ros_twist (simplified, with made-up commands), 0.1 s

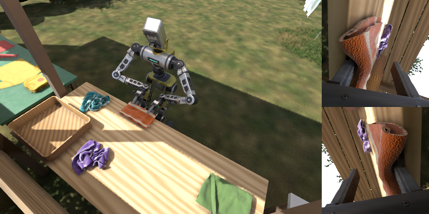R 396 -13 850, 97 9 -21, -21 0 -98, 60. L 407 158 844, 97 -9 -20, 21 0 98, 60. Base. Camera 1120 651 1936, -58 -31 -75, -53 85 6

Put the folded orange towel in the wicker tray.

right_twist: {linear: {x: 0.028, y: -0.001, z: -0.003}, angular: {x: 0.00, y: 0.00, z: 0.00}}
right_gripper: {position: 0.060}
left_twist: {linear: {x: 0.003, y: 0.002, z: 0.008}, angular: {x: 0.00, y: 0.00, z: 0.00}}
left_gripper: {position: 0.060}
cmd_vel: {linear: {x: 0.000, y: 0.000}, angular: {z: 0.00}}
